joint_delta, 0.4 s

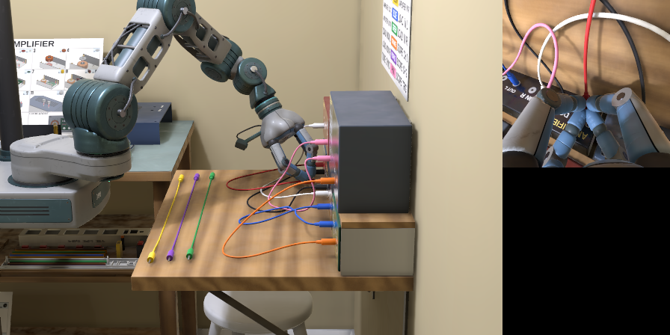R joints 29 -81 40 97 46 32 -27, 623 115 46, 50 -36 -79, 62 79 4, 4, tips 0 -14 155, 14 0 155, 0 10 154, -10 0 154. Torso joints 552. Base. Camera 567 -1697 604, -4 96 -29, 100 3 -2

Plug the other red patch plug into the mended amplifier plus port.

R491521511482499499487496t500508496i487500493m500490494r510500494 B500500500
